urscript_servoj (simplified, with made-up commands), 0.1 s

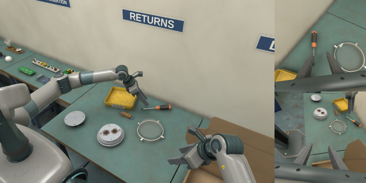R joints 114 90 -96 127 -58 75 -36, 419 -347 266, 15 56 -82, 97 -26 0, 60. L joints 78 22 -75 77 -102 65 5, 780 7 111, 30 -44 -85, -76 -65 7, 48. Torso joints 663. Base. Camera -49 -470 968, 65 42 -63, 54 -84 -1
right: servoj([1.9840, 1.5674, -1.6669, 2.2195, -1.0171, 1.3165, -0.6350])
right: rq_move(135)
left: servoj([1.3551, 0.3826, -1.3145, 1.3471, -1.7793, 1.1293, 0.0792])
left: rq_move(159)
set_torso([0.663])
set_base([0.000, 0.000, 0.0000])

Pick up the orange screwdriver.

right: servoj([1.9835, 1.5684, -1.6673, 2.2181, -1.0164, 1.3172, -0.6375])
left: servoj([1.3099, 0.3447, -1.2860, 1.1877, -1.7500, 1.0100, -0.1972])
set_base([0.000, 0.000, 0.0006])
